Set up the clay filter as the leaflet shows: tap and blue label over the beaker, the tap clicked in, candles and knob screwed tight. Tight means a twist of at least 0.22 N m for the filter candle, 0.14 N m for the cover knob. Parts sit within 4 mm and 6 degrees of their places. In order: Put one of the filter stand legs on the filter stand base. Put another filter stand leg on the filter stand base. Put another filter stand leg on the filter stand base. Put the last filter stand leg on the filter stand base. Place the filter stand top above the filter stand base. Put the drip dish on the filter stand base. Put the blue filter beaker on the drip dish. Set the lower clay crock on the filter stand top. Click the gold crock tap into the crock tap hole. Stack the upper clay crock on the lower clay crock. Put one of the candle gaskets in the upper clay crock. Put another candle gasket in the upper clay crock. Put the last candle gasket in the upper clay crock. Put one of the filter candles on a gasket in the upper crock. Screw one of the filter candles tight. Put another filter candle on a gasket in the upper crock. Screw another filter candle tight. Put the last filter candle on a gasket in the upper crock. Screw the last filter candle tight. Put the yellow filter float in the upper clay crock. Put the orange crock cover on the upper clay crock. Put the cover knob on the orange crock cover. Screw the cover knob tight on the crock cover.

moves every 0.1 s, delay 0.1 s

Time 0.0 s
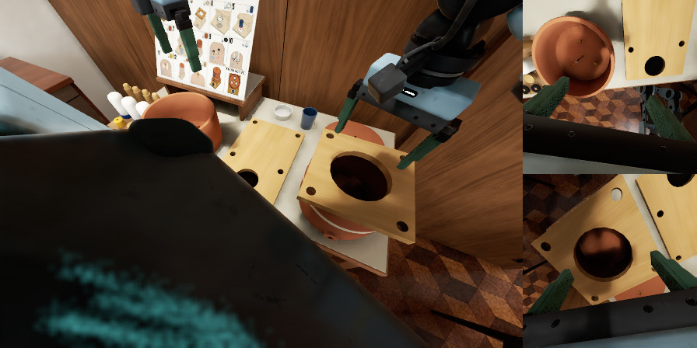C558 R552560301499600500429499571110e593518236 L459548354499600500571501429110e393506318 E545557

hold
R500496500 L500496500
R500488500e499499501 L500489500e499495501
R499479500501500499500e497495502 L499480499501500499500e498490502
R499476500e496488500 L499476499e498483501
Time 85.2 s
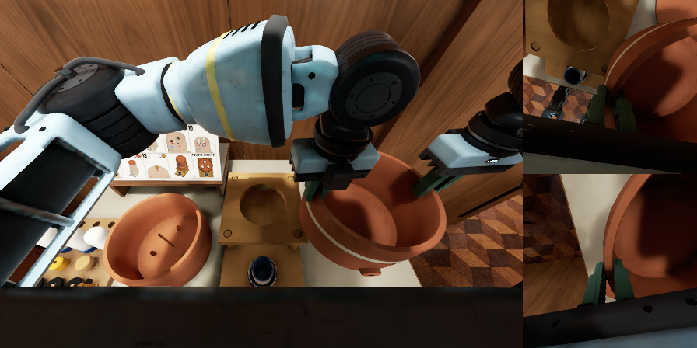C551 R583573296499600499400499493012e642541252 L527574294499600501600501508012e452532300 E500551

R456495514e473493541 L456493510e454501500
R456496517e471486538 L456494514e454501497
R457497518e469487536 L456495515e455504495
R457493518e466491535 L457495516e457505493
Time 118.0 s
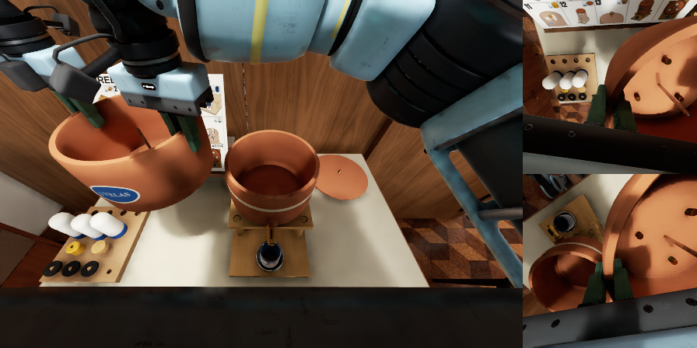C551 R473551307501600499404501527011e547513292 L420552325501600499596499472012e377524267 E500551

R538476511501501501500e536481498 L535478505501501501500e522474512
R542483510e541485499 L540485504501501501500e523482514
R544488508e543493500 L542490503501501501500e524487516
R545491507500502501500e544498500 L542493502501501501500e525489517
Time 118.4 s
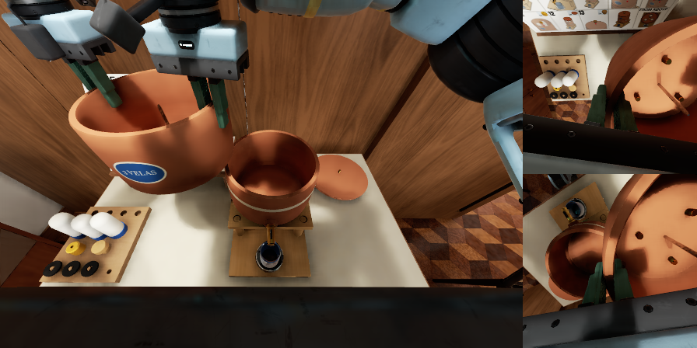C551 R488543311501600500403501525011e560506292 L434544328501600499597499474012e385513273 E500551

R545491506e543500498 L542493501501501501500e526489517
R545492505500502501500e542502497 L543494501e528490516
R545494505e542502494 L543496501e530491516
R545495505500502501500e542494488 L542497501501501501500e531492515
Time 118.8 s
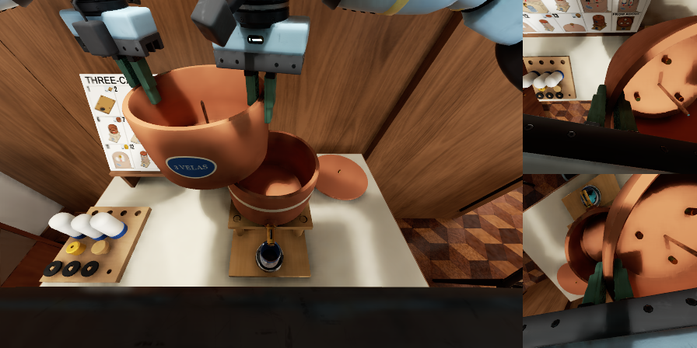C551 R507543313501600500403501524012e578507292 L453544329501600499597499475012e397510281 E500551

R544495505500501501500e541494486 L542497500e532493514
R544495504e539500487 L542497500e532493512
R542495504e536505488 L540498500
R535495503e529504489 L533497500501501500500
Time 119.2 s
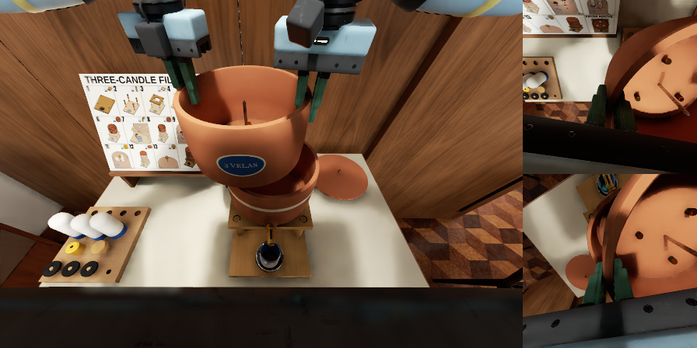C551 R525544315501600500403501523012e595507287 L471544330500600499597499476012e410507287 E500551

R526494503e522504491 L524496500
R514493502e512501494 L512495499
Re505498496
hold
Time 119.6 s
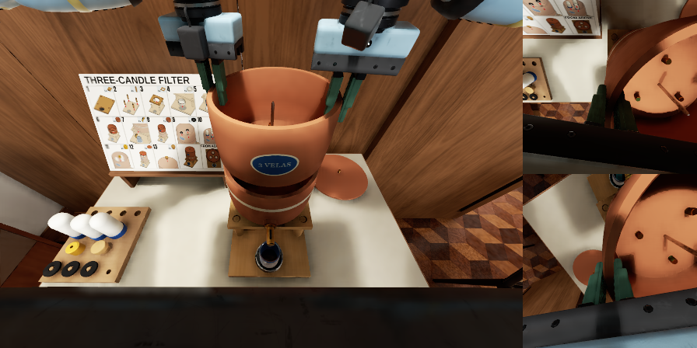C551 R536545316501600499403501523012e603509284 L482545331501600499597499477012e419507290 E500551

hold
R502496499501502502500 L500497496502502501500
R502501498 L500501495
R502505497501502502500 L500505495502502502500
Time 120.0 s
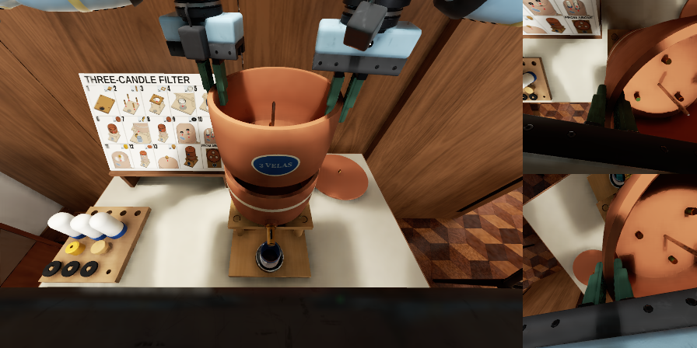C551 R537546316500600500403500523012e605510284 L483546331500600500597500477012e419507290 E500551

R502507497501502502500 L500507495
R501507498 L499508495
R501505499 L499506497
R501503500501502501500 L499504498
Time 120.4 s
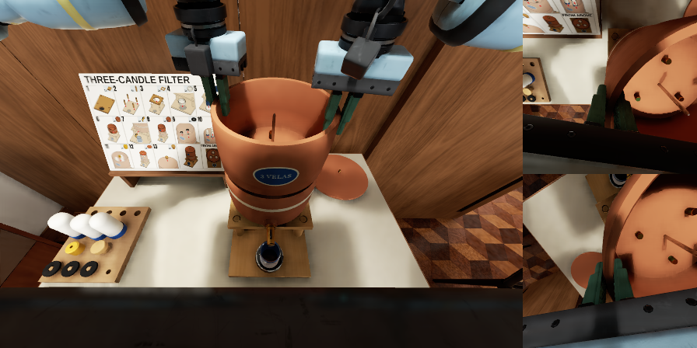C551 R537551315500600501403499522012e606513284 L483551330499600500597501477012e418509291 E500551

R501500500 L499502498
R501497500 L499499497501501501500
hold
hold
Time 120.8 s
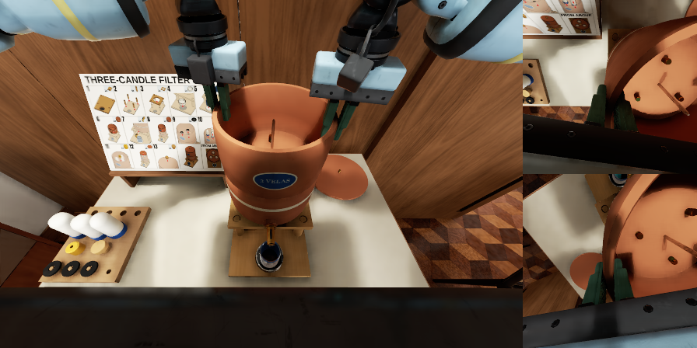C551 R537553315500600501403499522012e607514284 L483553330499600501597501477012e417510291 E500551

R501497501 L499499498
R501498501 L499500498
R501499501
L499501498
hold
R501500501
hold
hold
R501504501500502501521 L499501498501502501520
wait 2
